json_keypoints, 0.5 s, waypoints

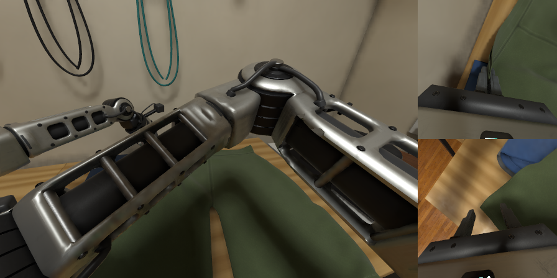R 268 174 846, 33 38 -86, 75 -66 0, 56. L 647 14 845, 32 -48 -81, -95 -19 -27, 4. Base. Head -14 29. Camera 128 -22 1146, 85 -22 -48, -25 -97 0
{"right": {"points": [228.5, 128.9, 950.1, 239.2, 199.4, 846.3, 296.8, 149.2, 846.2]}, "left": {"points": [607.8, 71.3, 942.3, 635.4, 11.4, 841.4, 658.1, 15.8, 847.8]}, "base": [0.0, 0.0, 0.000], "head": [-0.250, 0.499]}

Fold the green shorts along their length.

{"right": {"points": [229.2, 135.4, 942.1, 241.3, 204.9, 837.8, 298.7, 154.5, 838.8]}, "left": {"points": [607.8, 71.3, 942.4, 635.0, 11.3, 841.3, 658.9, 16.0, 848.1]}, "base": [-0.1, 0.0, 0.000]}
